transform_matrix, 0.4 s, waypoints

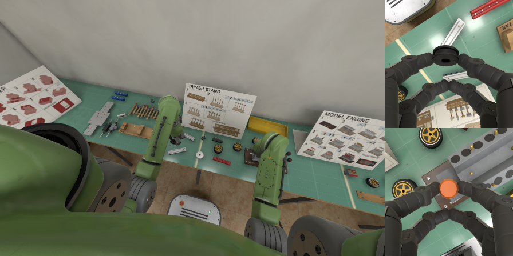R 465 -260 135, 30 -16 -94, -49 -87 -1, 16, tips 18 -16 146, 18 16 146, -18 6 143, -18 -6 143. L 401 189 191, 0 1 -100, 51 86 1, 26, tips 18 17 146, 18 -25 146, -18 -6 144, -18 7 144. Base. Camera 98 17 845, 50 13 -85, 26 -97 0
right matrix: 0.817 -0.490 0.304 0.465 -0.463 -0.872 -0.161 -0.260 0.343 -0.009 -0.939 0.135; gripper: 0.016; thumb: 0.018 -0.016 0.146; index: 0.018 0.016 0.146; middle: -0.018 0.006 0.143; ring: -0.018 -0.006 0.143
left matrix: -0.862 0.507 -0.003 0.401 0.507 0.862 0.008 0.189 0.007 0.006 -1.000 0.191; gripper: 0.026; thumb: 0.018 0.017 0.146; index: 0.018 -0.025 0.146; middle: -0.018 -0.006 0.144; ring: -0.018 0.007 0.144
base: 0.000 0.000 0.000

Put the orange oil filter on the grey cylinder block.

right matrix: 0.819 -0.487 0.304 0.464 -0.459 -0.873 -0.162 -0.261 0.345 -0.007 -0.939 0.125; gripper: 0.001; thumb: 0.018 0.000 0.139; index: 0.018 -0.007 0.135; middle: -0.018 -0.006 0.137; ring: -0.018 0.006 0.137
left gripper: 0.010; thumb: 0.018 0.008 0.143; index: 0.018 -0.011 0.142; middle: -0.018 0.000 0.141; ring: -0.018 0.001 0.141
